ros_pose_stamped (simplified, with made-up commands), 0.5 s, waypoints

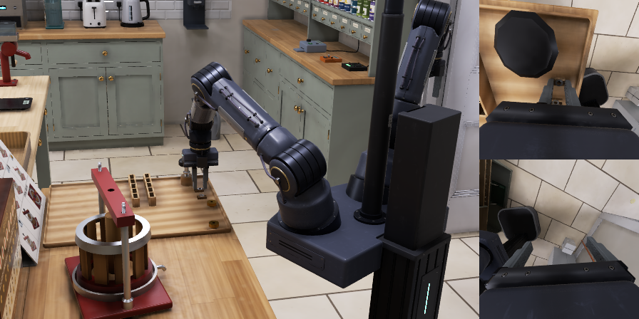R 183 -568 1166, 0 0 -100, 0 -100 0, 110. L 577 84 889, 0 0 -100, -50 -87 0, 22. Base. Camera -883 1291 1704, 68 -64 -36, -68 -73 3
right_pose: {position: {x: 0.1826, y: -0.5678, z: 1.1656}, orientation: {x: -1.000, y: 0.000, z: 0.001, w: 0.001}}
right_gripper: {position: 0.1100}
left_pose: {position: {x: 0.5773, y: 0.0840, z: 0.8892}, orientation: {x: -0.966, y: 0.258, z: 0.001, w: 0.002}}
left_gripper: {position: 0.0218}
base: {forward: 0.0000, left: 0.0000, turn_left: 0.000}

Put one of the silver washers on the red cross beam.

right_pose: {position: {x: 0.1829, y: -0.5680, z: 1.1655}, orientation: {x: -1.000, y: 0.000, z: 0.001, w: 0.001}}
left_pose: {position: {x: 0.5775, y: 0.0838, z: 0.8842}, orientation: {x: -0.966, y: 0.257, z: 0.002, w: 0.000}}
left_gripper: {position: 0.0118}
